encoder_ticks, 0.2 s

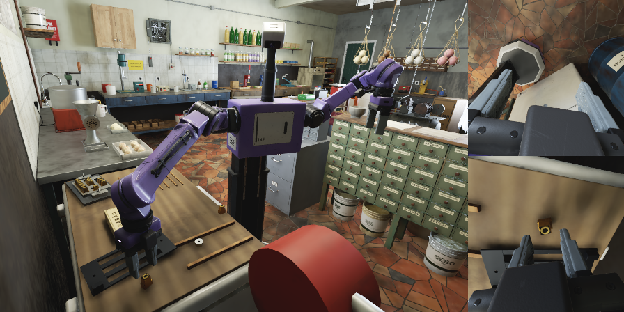R joints 111 23 -35 46 50 -80 -57, 558 -591 78, 0 0 -100, 58 -82 0, 40. L joints 170 56 36 112 -10 -118 138, 400 290 338, 1 0 -100, 87 -50 1, 94. Torso joints 754. Base. Camera 1084 -563 562, -87 34 -36, 35 93 3
3310,2309,1647,2574,2617,1141,1394,40,3984,2682,2457,3317,1934,702,3618,94,754,0,0,2048

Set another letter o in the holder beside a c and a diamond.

3301,2311,1651,2572,2616,1150,1390,40,3984,2682,2457,3317,1934,702,3618,94,754,0,0,2048
